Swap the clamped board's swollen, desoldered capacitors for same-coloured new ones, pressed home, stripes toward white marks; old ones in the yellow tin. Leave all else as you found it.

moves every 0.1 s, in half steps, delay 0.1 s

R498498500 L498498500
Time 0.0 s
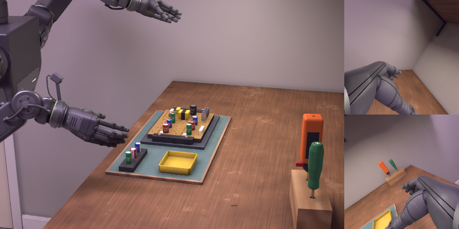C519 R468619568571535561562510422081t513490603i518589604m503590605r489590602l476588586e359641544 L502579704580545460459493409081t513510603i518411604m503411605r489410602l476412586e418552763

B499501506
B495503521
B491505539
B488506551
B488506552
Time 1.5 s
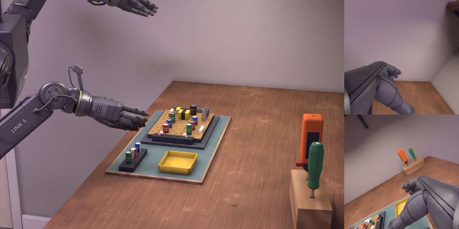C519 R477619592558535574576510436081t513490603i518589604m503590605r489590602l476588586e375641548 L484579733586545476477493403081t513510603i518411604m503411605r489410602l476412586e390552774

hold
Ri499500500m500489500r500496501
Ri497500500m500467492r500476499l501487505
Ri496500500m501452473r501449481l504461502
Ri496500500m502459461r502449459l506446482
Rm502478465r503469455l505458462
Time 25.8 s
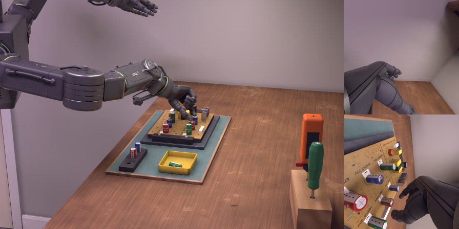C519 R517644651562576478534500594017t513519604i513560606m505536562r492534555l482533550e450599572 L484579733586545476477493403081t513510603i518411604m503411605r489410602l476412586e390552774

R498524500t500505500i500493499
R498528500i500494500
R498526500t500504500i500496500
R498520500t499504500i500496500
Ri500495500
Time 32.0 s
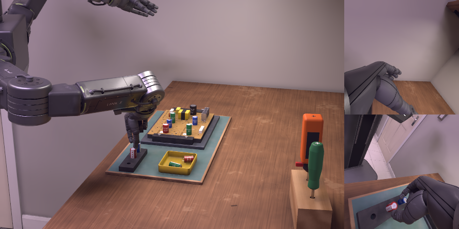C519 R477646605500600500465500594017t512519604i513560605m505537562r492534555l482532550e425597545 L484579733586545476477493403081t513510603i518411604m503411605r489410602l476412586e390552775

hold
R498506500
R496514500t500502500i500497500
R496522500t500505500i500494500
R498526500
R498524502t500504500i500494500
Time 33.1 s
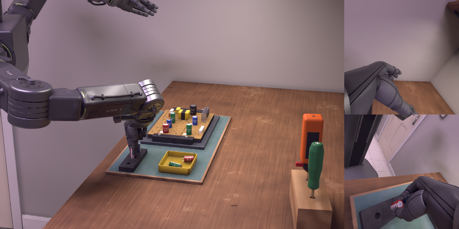C519 R476652605500600500465500594008t512524605i513552606m505537562r492534555l482532550e425599545 L484579733586545476477493403081t513510603i518411604m503411605r489410602l476412586e390552775

Rt501514496i502487496
Rm500500497l501500498
Rt501514496m500500497r500500498l501500498
Rr500500498
R500494500m500500497r500500498l500500498
R500484500r500500498l500500498e502488500
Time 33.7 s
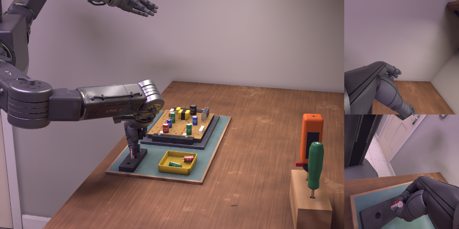C519 R476652605500600500465500594006t512525604i513550605m506537557r492534551l483533547e425599545 L484579733586545476477493403081t513510603i518411604m503411605r489410602l476412586e390552775

R500462502500506500500
R500438502500518500500t502513496i502487495m500500498r500501498l500501498
R508422513500536500500
R526422533500554500500
R545436556500568500500m500501498r500501498l500501499
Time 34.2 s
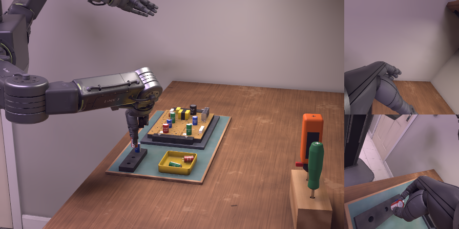C519 R477642606500600500477500597006t513525604i513550605m506537555r492534549l482533544e424596544 L484579733586545476477493403081t513510603i518411604m503411605r489410602l476412586e390552775

R563458574502578500500
R576476588502582498500e542482531
R581488595502584498500e551478541
R583492597502586498500e560474552
R582496599502586496500e563472560
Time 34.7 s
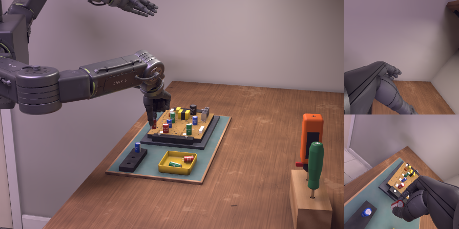C519 R491636621499600499530501595007t513525604i513550605m506538553r492535547l482534543e430592548 L484579733586545476477493403081t513510603i518411604m503411605r489410602l476412586e390552774

R582498599502586496500e571472575
R582498599502586496500e574470588
R583498597500586496500e574468602
R583504597500586496500
R572518586501576494500
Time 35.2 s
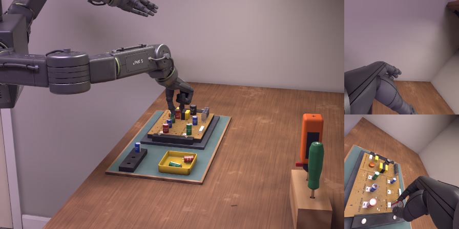C519 R508636640499600500578501562007t513525604i513550605m506538553r492535547l482534543e444586563 L484579733586545476477493403081t513510603i518411604m503411605r489410602l476412586e390552775

R554538565501560494500
R535556541500540496500
R518560520
R507550507
R500532502
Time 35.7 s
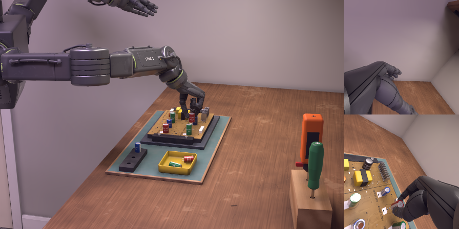C519 R517644651501600500594499533007t513525604i513550605m506538553r492535547l482534543e453587579 L484579733586545476477493403081t513510603i518411604m503411605r489410602l476412586e390552775

hold
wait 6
R498498498
hold
hold
R498500498500492496500
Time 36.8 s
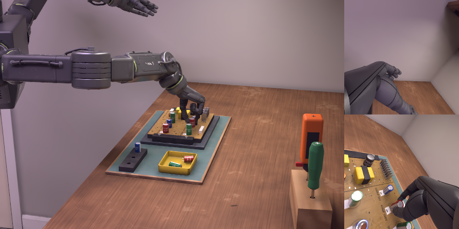C519 R518647651501600500595499532007t513525604i513550605m506538553r492535547l482534543e454589580 L484579733586545476477493403081t513510603i518411604m503411605r489410602l476412586e390552775

R498502498501488494500
R498506498500488496500
R498508500
R498508500
R498508500
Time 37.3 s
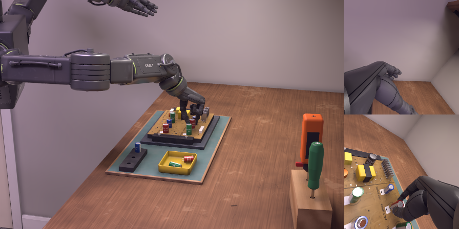C519 R518648650503600500593497538007t513525604i513550605m506538553r492535547l482534543e453590579 L484579733586545476477493403081t513510603i518411604m503411605r489410602l476412586e390552775

hold
hold
hold
R498498500
R498492500
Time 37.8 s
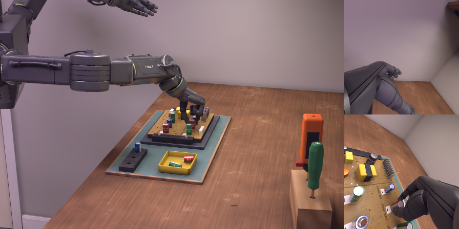C519 R518648650503600500592497538006t513526604i513550605m506538553r492535547l482534543e453590579 L484579733586545476477493403081t513510603i518411604m503411605r489410602l476412586e390552775

R498490500
hold
hold
hold
hold
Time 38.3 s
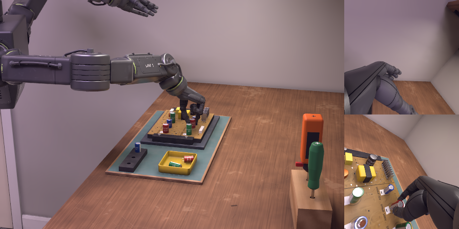C519 R518647651503600500592497538007t513525604i513550605m506538553r492535547l482534543e453590579 L484579733586545476477493403081t513510603i518411604m503411605r489410602l476412586e390552775

hold
R498500500500498500500
R496502501
R496504501
R498506500
R498508500
hold
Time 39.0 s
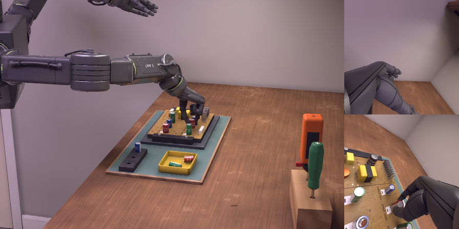C519 R518648651503600500592497539007t513525604i513550605m506538553r492535547l482534543e453590579 L484579733586545476477493403081t513510603i518411604m503411605r489410602l476412586e390552775

R498504500
hold
hold
hold
hold
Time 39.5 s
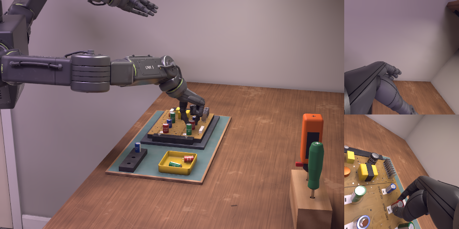C519 R518649651503600500592497539007t513525604i513550605m506538553r492535547l482534543e453591579 L484579733586545476477493403081t513510603i518411604m503411605r489410602l476412586e390552775

R498502498t502522492i504481492r500501500e501496504
R498506498t504530485i506472485l500501500
R498510498t504531485
R498512500i506471484
R498516500t503530486
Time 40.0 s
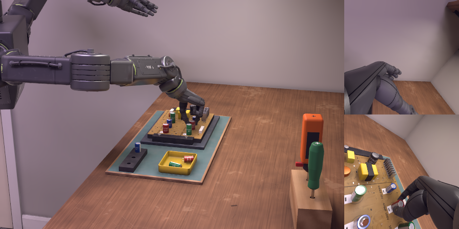C519 R518649651503600500592497539005t513527604i513550605m506538553r492536547l482535543e453590579 L484579733586545476477493403081t513510603i518411604m503411605r489410602l476412586e390552775

R500518498i506470484
R500518498
R500516498
R500510498
R500504498
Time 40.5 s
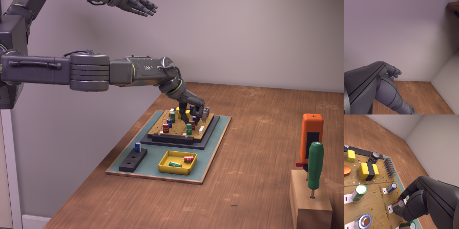C519 R517650651504600501592496539005t513527604i513550605m506538553r492536547l481535543e454591580 L484579733586545476477493403081t513510603i518411604m503411605r489410602l476412586e390552774

R500502498
hold
hold
hold
R498500498t503523490i504477489r500500499l500500499
R498498498t502518493i503483493
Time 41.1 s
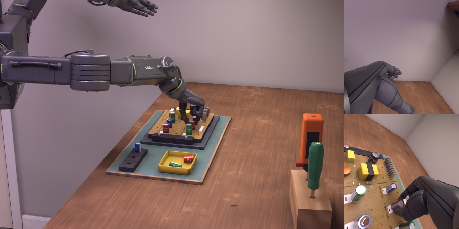C519 R517649651503600500592497539005t513527604i513550605m506538553r492536547l481535543e454591580 L484579733586545476477493403081t513510603i518411604m503411605r489410602l476412586e390553774

R500496498t501513496i502487496
R498494500t501511497i501490497
R498494500t500509498i500492498
Rt500507498i500494498r500500501l501500501
Rt500506498i500495498m500499501
Rm500499502r500500502l501499502
Rt500505499i500496499m500499503r500499502
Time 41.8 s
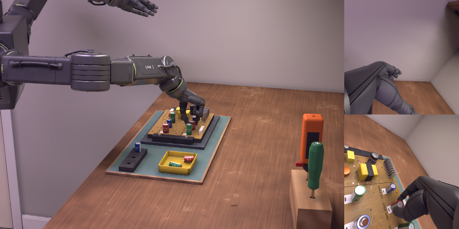C519 R518649651503600500592497539007t513525604i513551606m506538553r492536547l482535543e453590579 L484579733586545476477493403081t513510603i518411604m503411605r489410602l476412586e390553775

Rr500499502l500499502
R498494500t500504499i500497499
R498480500t500501500i500499500m500500499r500501500l500501500
R496466500500496498500t500499500i500500499r500501499l500501499
R490454501491484495500t500499500i500501500
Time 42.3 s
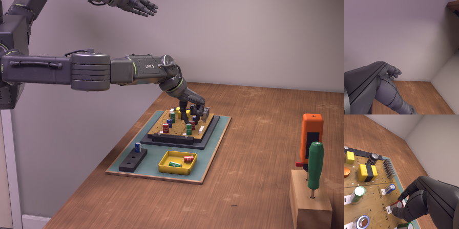C519 R518648651503600500592497539008t513524605i513552606m506537555r492535549l482535545e453590579 L484579733586545476477493403081t513510603i518411604m503411605r489410602l476412586e390553775

R481454506479470489500t500498500i500502500r500500499
R469464508468456482500t500494500i500509500m500500502r500499502l501499502e498462504
R460476511463448477500t500496500m500500503r500499504l500499502
R452486512461444473500t500497500l500500503
R448496512462442469500m499500505r499500503l500499504
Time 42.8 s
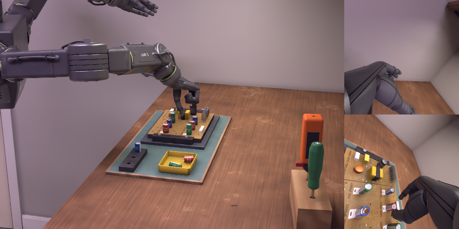C519 R513640652515598486579497561016t513519605i513559605m506537557r492535551l482534546e453584579 L484579733586545476477493403081t513510603i518411604m503411605r489410602l476412586e390552775

R446498509464442465500m499500505
R444502509466442464500r500500502
R446506509470442462500m500500502
R449510508475442461500
R457518507482452466500r500499501l500500501
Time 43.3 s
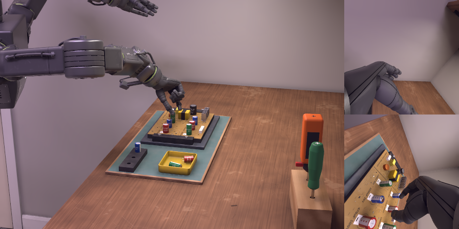C519 R505640654543587475552499586017t513519605i513560605m505537562r492535554l482533549e451581576 L484579733586545476477493403081t513510603i518411604m503411605r489410602l476412586e390552775

R466526502489466474500
R478522501494480485500e497514490
hold
hold
hold
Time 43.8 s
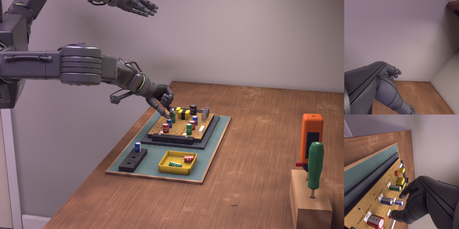C519 R500643655563576480530500595017t513519605i513560605m505536562r492534555l482533550e449585572 L484579733586545476477493403081t513510603i518411604m503411605r489410602l476412586e390552775

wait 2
R498506502
R500514502t500503500i499498500
R500524502t500505500i500496500
R498528500t500505500
R498526500t500505500i500495500
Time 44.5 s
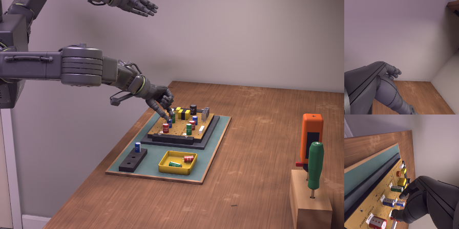C519 R500645655563576480530500595015t513521605i513559605m505536562r492534555l482533550e450586573 L484579733586545476477493403081t513510603i518411604m503411605r489410602l476412586e390552775

R498520498t500504500i500496500
Rt500504500i500496500
Rt500499500i500495500
R498502500t500499500i500495500
Ri500495500
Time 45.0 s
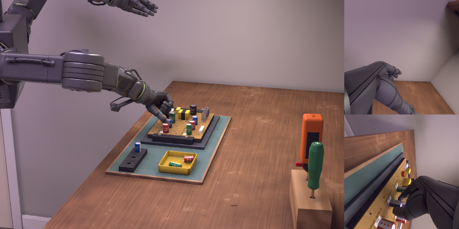C519 R500649655562576480530500595007t512525605i513553605m505537562r492534555l482533550e450589573 L484579733586545476477493403081t513510603i518411604m503411605r489410602l476412586e390552775

Rt500505499i500497499
Rt501513496i502490496m500500499r500500499l501500498
R498498498t502519494i503484493m500500497r500500497
R498490498t502520493i503482492
R498480500m500500497l500500498
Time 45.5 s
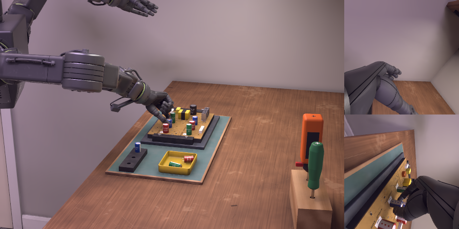C519 R500650655562576480530500595004t512527604i513550605m505537560r492534554l482533549e450589573 L484579733586545476477493403081t513510603i518411604m503411605r489410602l476412586e390552775

R498458500m500500497r500500498l500500498
R497438496502500502500r500500498
R499430476503500508500m500500497r500500498l501500498e479448477
R504432452504500515500e465442459
R509450412505500521500t502513496i502488496m500500498r500500498l500500498e446452433
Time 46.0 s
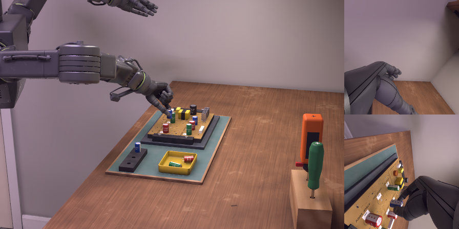C519 R500640653561577481530500595004t512527604i513550605m505537556r492534551l482533546e449584571 L484579733586545476477493403081t513510603i518411604m503411605r489410602l476412586e390552775

R511470378509500527500t502511497i502490497m500500498r500500498e430462417
R513484350510500531500t501509497i501492497m500500498l500500498e419480407
R514492338512500536500t502511497i502489496r500501498l500501498e418496413
R514500337512500536500t501513496i502487495m500501498l500501499e425518422
R516512343512500534500t502515495i503485494e437536436
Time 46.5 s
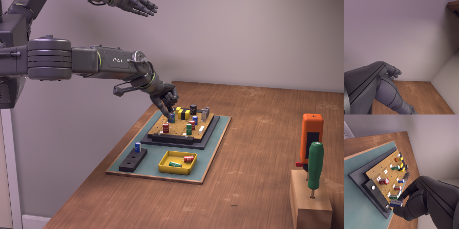C519 R502636628544589485530501595005t513527604i513550605m505537554r492534548l482534543e435577556 L484579733586545476477493403081t513510603i518411604m503411605r489410602l476412586e390552775

R513528363512500530500t502517494i503484493r499501499l500501500e454544452
R510542386511500526500t502519493i503482492e473544470
R506550422506500519500e490532487
R502550452502500512500i501483493r500501500
R499538478t504515495i498485494
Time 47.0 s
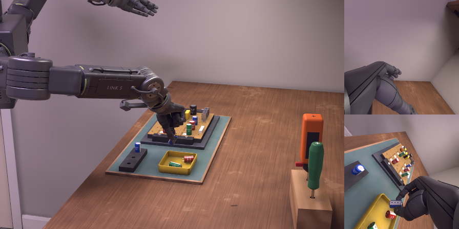C519 R504643604527596492530499595003t510528604i518549605m505538552r491535547l482535543e426584546 L484579733586545476477493403081t513510603i518411604m503411605r489410602l476412586e390552775

Rt506512496i497488495
R496508498500500502500t508512496
Rt506510497i501491497l500500499
R498498500t502508498i501493498
Rt499508498
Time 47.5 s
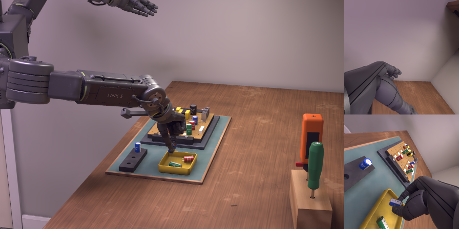C519 R503647602525597492530500595005t516527604i513550605m505538552r491536547l482535543e426586546 L484579733586545476477493403081t513510603i518411604m503411605r489410602l476412586e390552775

R500500502
R503508504
R507520509t500506498i501494498
R507532509t500502499i500498499
R503538506t500499500i500501500
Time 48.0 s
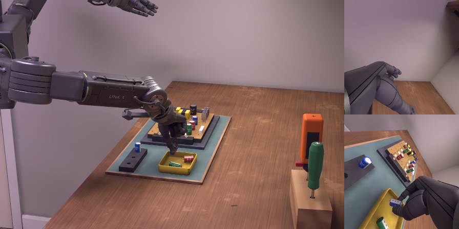C519 R504649603524597492530500596006t514527604i513551605m505538552r491536547l481535542e427586546 L484579733586545476477493403081t513510603i518411604m503411605r489410602l476412586e390552775

R502530502i500501500
Rt501498500i500502500
Rt501497500i500502500
Rt501496500i500504500
Rt499497500m500499502r500500501l500499502
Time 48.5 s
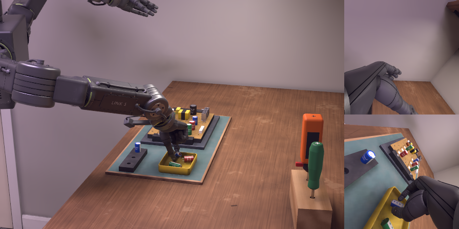C519 R505654603524597492530500595010t515524604i513554605m505538552r491536547l481535542e429588548 L484579733586545476477493403081t513510603i518411604m503411605r489410602l476412586e390552775

Rm500499505r500497503l501498504
Rt498500500r500498505l500499503
Rm500500505r500499503l501499505
R498498502m500498504r500500502
Rt499500500m500499504r500500502
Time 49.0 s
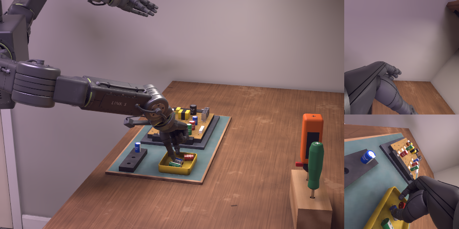C519 R505654603524597492530500595013t513522605i513557605m505537558r492534551l482533547e429588548 L484579733586545476477493403081t513510603i518411604m503411605r489410602l476412586e390552775

R498498504
Rr500500502l500500502
Rm500501501r500500502l500500501
Rm500501501
Rm500501501r500500502
Rr500500501
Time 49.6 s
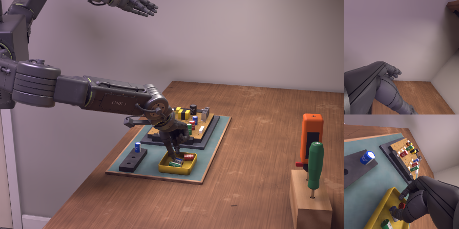C519 R505654604524597492530500595013t513522604i513557605m505536562r492534555l482533550e429588548 L484579733586545476477493403081t513510603i518411604m503411605r489410602l476412586e390552775

R498488500
R496470500500498500500
R492454501502488502500t500497500i500503500
R481444506501470508500
R464446514502450514500e507490507
R445458523502434518500e513490512
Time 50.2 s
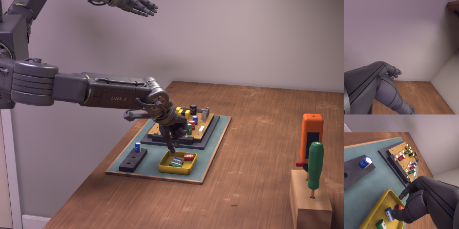C519 R504648604523597494524500597016t513520605i513559605m505537562r492534555l482533550e428587547 L484579733586545476477493403081t513510603i518411604m503411605r489410602l476412586e390552775

R430472530502426520500
R419486534499422522500
R415494538497420524500
R413500538493418523500
R423510535493428521500
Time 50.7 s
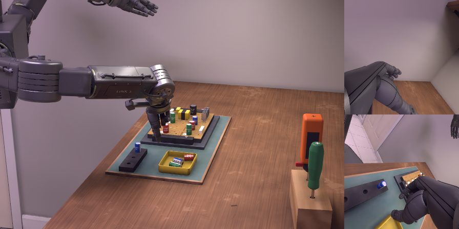C519 R491643609511599502476501597017t513519605i513560605m505537562r492534555l482533550e431587550 L484579733586545476477493403081t513510603i518411604m503411605r489410602l476412586e390552775

R438520527494444517500e533502530
R459522519495464511500e523500523
R477516509
hold
R494502501
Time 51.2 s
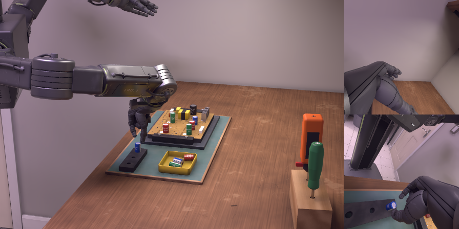C519 R479646615500600500443500582017t513519605i513560605m505537562r492534555l482533550e437587555 L484579733586545476477493403081t513510603i518411604m503411605r489410602l476412586e390552775

hold
hold
hold
R498506500
R498514500t500504500i500498500
R498522500t500506500i500495500
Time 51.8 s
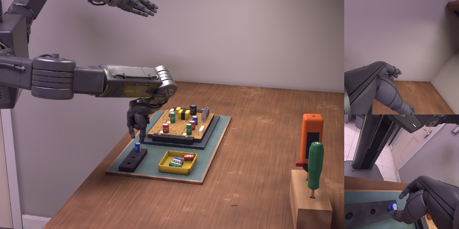C519 R479647615500600500442500582017t513519605i513560605m505537562r492534555l482533550e437587555 L484579733586545476477493403081t513510603i518411604m503411605r489410602l476412586e390552775

R498524500
R498524500t500505500i500495500
R498518500t500504500i500495500
R498512500t500504500i500495500
Rt500504500i500495500
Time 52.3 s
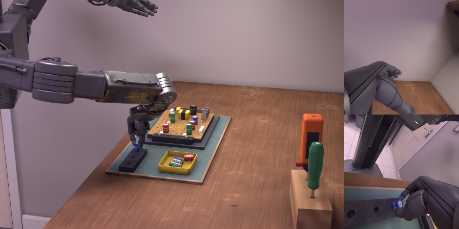C519 R479651615500600500442500582007t513526605i513553606m505537562r492534555l482533550e437589555 L484579733586545476477493403081t513510603i518411604m503411605r489410602l476412586e390552775

Rt500502499i500497499
Rt500507497i501493497m500500499r500500499l500500499
Rt501512496i502488496m500500497r500500497l501500498
Rt501514496i502487496
R498496500t501513496i502488496m500500497l501500498
R498488500m500500497r500500498l501500498
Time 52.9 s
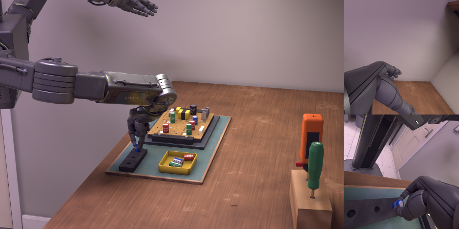C519 R479652615500600500442500582004t513528604i513551605m505537560r492534553l483533548e437589555 L484579733586545476477493403081t513510603i518411604m503411605r489410602l476412586e390552775

R498476500500504500500r500500498
R498458500500520500500m500500497r500500498l500500498
R498446502500540500500e473476476
R500442504502560500500m500500498r500500498l500500498e464476469
R503446508502572500500m500500498r500500498e458478467
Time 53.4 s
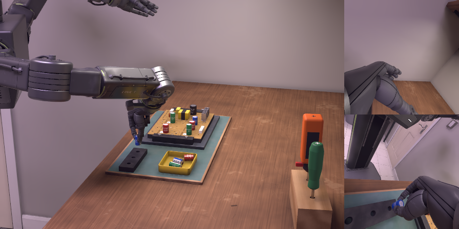C519 R479646615500600500453500588004t513528604i513551605m506537556r492533551l482533546e435587553 L484579733586545476477493403081t513510603i518411604m503411605r489410602l476412586e390552775

R508454517502580500500e461482471
R513462526502582500500e468482478
R516470534502584500500m500501498r500501499l500501499e476480485
R517476538502584500500e483474492
R519482541502584500500
